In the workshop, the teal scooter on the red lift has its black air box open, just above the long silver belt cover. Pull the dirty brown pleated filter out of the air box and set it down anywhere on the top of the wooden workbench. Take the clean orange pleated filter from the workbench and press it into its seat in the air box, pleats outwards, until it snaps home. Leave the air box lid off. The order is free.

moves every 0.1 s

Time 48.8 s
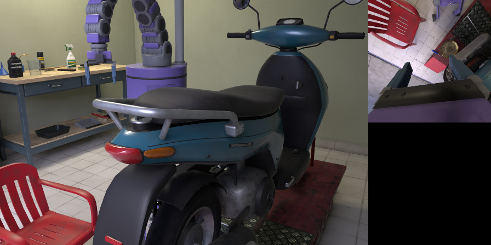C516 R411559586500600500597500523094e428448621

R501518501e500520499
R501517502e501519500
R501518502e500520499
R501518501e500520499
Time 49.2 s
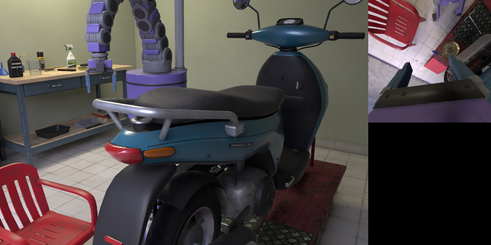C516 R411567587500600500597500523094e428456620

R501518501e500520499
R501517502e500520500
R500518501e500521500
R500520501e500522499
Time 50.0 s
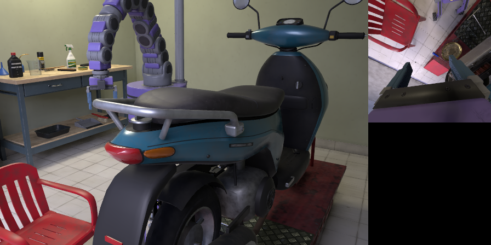C516 R411585586500600500597500523094e428474621

R501519502e500522499
R500518502e501520500
R500514501e501517501
R501508501e501512501
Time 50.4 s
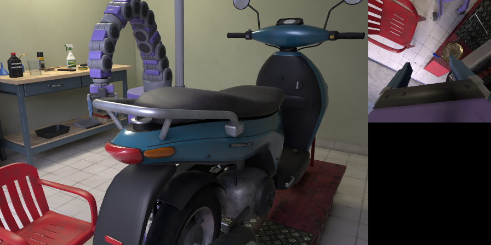C516 R411593587500600500597500523094e428483621

hold
hold
hold
hold
hold
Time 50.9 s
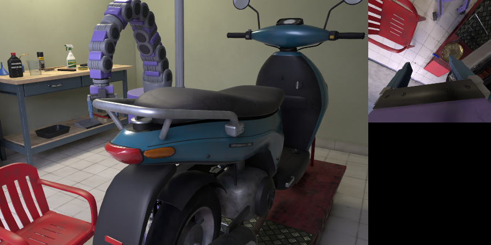C516 R411593587500600500597500523094e429484621

R506503498499501496460
R512507495498503492460
R517511493498505489460
R521514492498506485465
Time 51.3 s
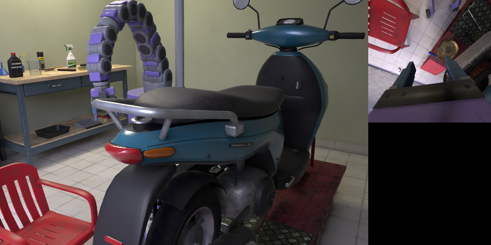C516 R415596584510599498598490519071e424487620

R524516490497506483500
R525517489496507483500
R525516489496507483500
R526516489497507482500
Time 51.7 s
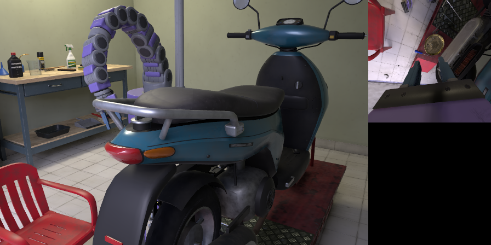C516 R426604579534594491594467510045e412496619

R526516489497507482500
R525515489496507482500
R524515489496507482500
R525515488496507482500
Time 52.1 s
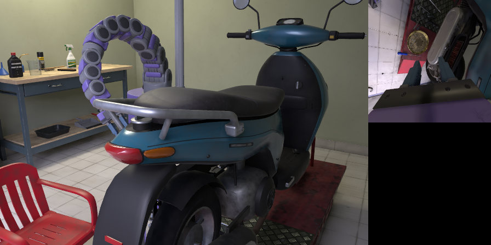C516 R436612574557581483582443503045e403512619

R524514487496507483500
R524514489497507483500
R525514489497507482500
R524514488496507482500
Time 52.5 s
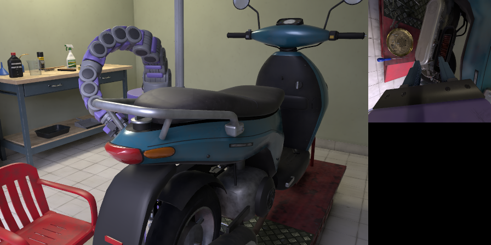C516 R446618568574562474564423498045e400529618

R523514489496507483500e504542492
R522514489497508483500e506541489
R522514489497508482500e508543487
R522514487497508483500e513543487
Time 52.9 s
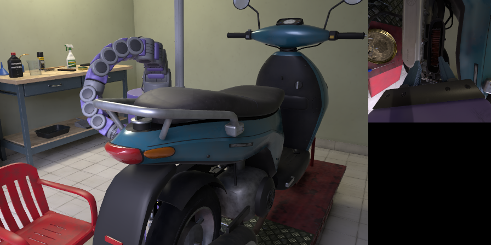C516 R456625563584540463541409496045e403547614

R520513488497507483500
R520513488497507483500
R520513489497508483500
R521514488496507483500
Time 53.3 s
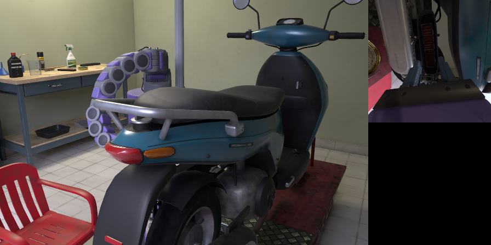C516 R465631557587516453517401497045e412567609

R524515486497506486500
R526515485498505490500
R523511488499503494500
R517508491
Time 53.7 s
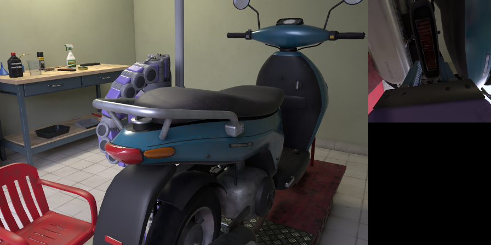C516 R475638551585500447501400500045e423582603

R511504496
Re500501495
R502499501
hold
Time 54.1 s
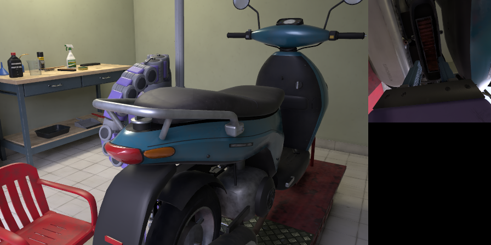C516 R478639549584500446500400500045e424584602

R501499501
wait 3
R501498502
R501497502
hold
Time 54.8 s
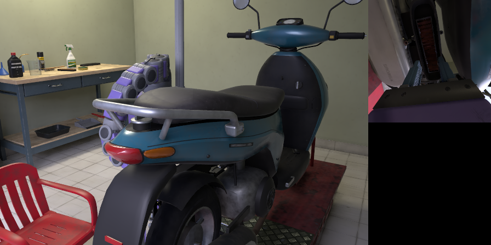C516 R478639549584500446500400500045e424583602

hold
hold
R508498498
R517497494
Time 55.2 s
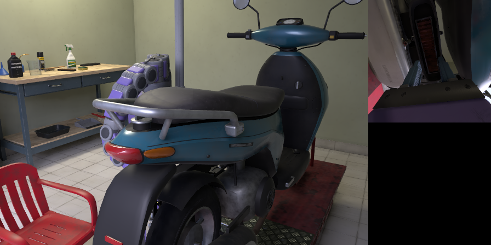C516 R480639549584500446500400500045e425583601

R523497490
R523497488500501500500
R520497489
R517497491
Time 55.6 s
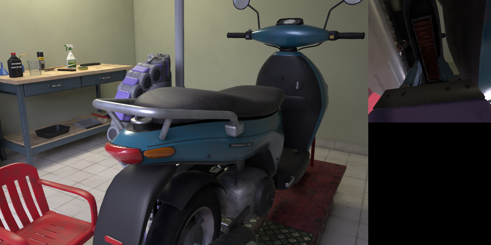C516 R489638543584500446500400500045e433583598

R514498492
R510498494
R506498497
R503499499
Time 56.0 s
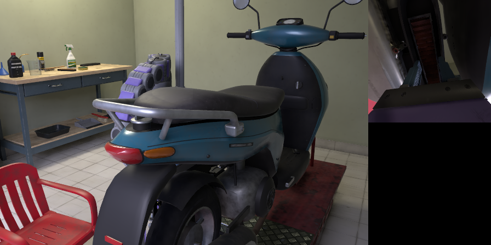C516 R493638541584500446500400500045e437583596

hold
hold
hold
R502498500
R503499499
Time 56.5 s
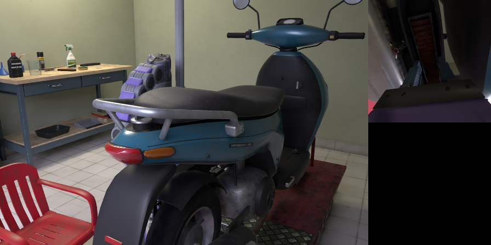C516 R494638540584500446500400500045e438583595

R505499498
R505499498
R505499498499500499500
R505499498
